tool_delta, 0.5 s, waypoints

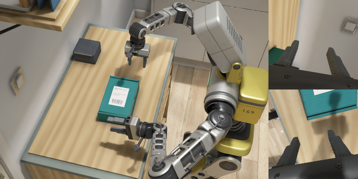R 14 1271 1195, 0 100 0, -98 0 22, 60. L -94 1290 860, -95 14 29, -14 -99 4, 60. Base. Camera 1452, 0 78 63, 100 0 0

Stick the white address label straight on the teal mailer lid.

R495499498500500500500 L500500500500500500500 B500500500
